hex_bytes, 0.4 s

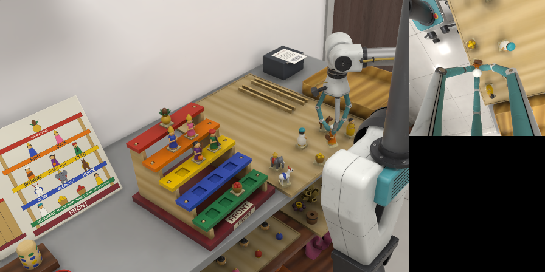R 341 910 1277, 0 100 0, 9 0 100, 14, tips 0 -12 199, 12 7 199, -12 7 199. Base. Camera 1028, -5 57 82, 100 9 0

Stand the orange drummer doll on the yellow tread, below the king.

8028087F6800800800FFF800800800800800800800800800800800800
